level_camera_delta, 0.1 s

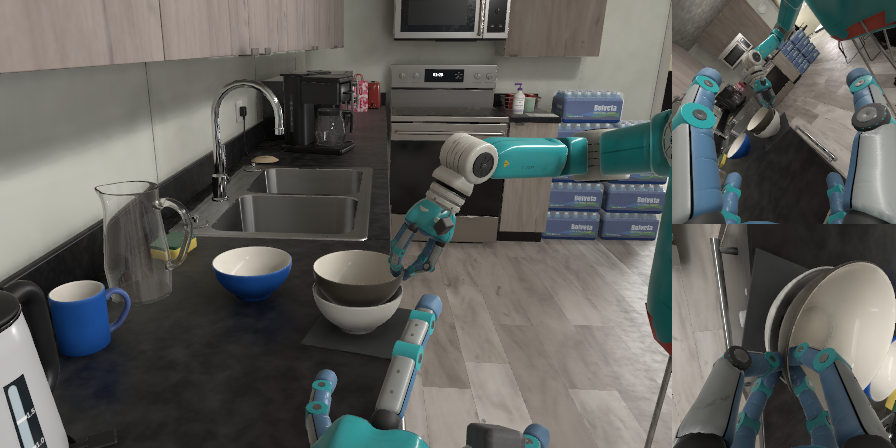R 108 357 827, -48 87 -12, -61 -23 76, 3, tips 0 -6 118, 9 0 122, 0 10 123, -13 0 124. L 58 235 310, 43 7 90, 90 -1 -43, 126, tips 0 73 123, 73 0 123, 0 -73 123, -73 0 123. Camera 456, 0 31 95, 100 0 0

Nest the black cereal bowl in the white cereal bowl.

R500513499500500500498t500509494i477501484m499474481r528501481 L500500500
